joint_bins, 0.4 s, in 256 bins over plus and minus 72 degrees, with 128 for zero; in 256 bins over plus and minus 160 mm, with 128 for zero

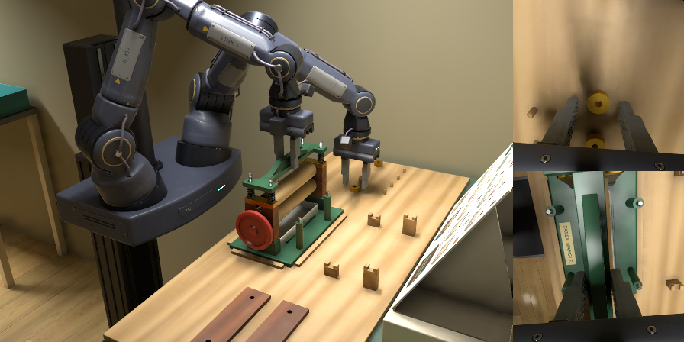R joints -68 44 -52 94 16 64 105, 426 -11 190, 1 0 -100, 100 0 1, 26. L joints -39 65 -73 99 52 55 45, 481 250 41, 0 0 -100, -100 0 0, 43. Torso joints 553. Base. Camera 995 -989 691, -50 76 -42, 84 54 -5

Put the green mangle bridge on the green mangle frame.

128 128 128 129 129 126 127 88 131 128 133 128 127 124 129 29 130 128 128 128
